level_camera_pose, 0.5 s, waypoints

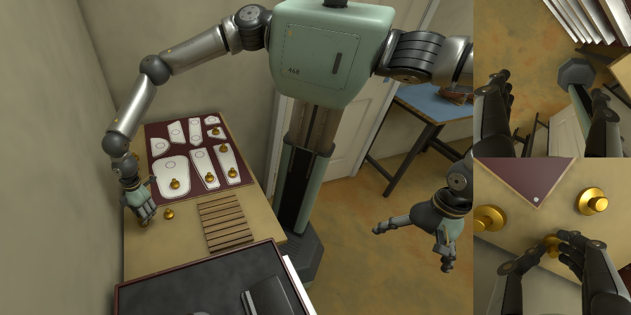R -333 789 539, 4 99 -12, 89 -9 -45, 19, tips 0 -19 145, 23 16 147, 0 17 147, -23 17 147. L 432 560 310, 0 100 1, -86 0 51, 126, tips 0 76 145, 23 -74 147, 0 -74 147, -23 -74 147. Base. Camera 1676, 1 67 74, 100 -2 0
R417697385504599488589491455019t500500500i500500500m500500500r500500500 L608640327500600501414500551126t500500500i500500500m500500500r500500500 B500500500

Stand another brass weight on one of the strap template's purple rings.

R417697385504599488589491455003t500508500i500490500m500493500r500491500 L608640328
